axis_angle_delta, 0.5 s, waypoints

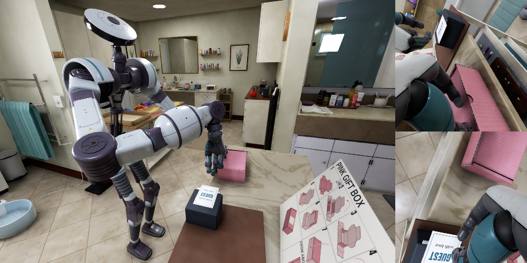R 653 -217 152, 4 -76 -64, 32 62 -72, 3, tips 22 42 151, 24 77 153, 9 54 91. L 647 60 87, 54 5 -84, -10 100 0, 16, tips 21 -33 153, 23 -83 155, 8 -54 93. Base. Camera 835 -812 585, -34 86 -38, 93 36 -3

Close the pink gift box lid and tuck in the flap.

right position: 0.2 -0.5 -4.5; rotation: 0.06 1.00 -0.01 0.1; gripper: 0.9; thumb: -0.1 -0.8 0.2; index: -0.1 0.4 0.2; middle: 0.0 0.0 0.3
left position: 0.8 1.3 2.1; rotation: 0.12 0.99 0.00 3.8; gripper: 1.2; thumb: 0.0 -0.3 0.0; index: 0.0 0.3 0.0; middle: 0.0 0.0 0.0
base: 0.0 0.0 0.0
